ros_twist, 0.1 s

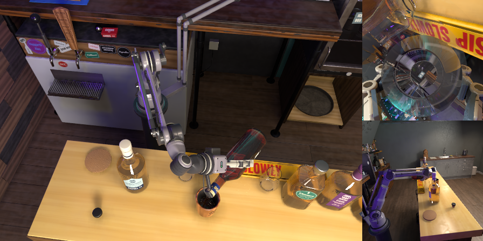R 560 -11 101, 25 82 -51, -72 -20 -66, 75. Camera 782 -432 928, -46 37 -81, 62 79 1

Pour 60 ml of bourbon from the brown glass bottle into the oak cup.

twist: {linear: {x: 0.000, y: 0.000, z: 0.000}, angular: {x: 0.00, y: 0.00, z: 0.00}}
gripper: {position: 0.066}
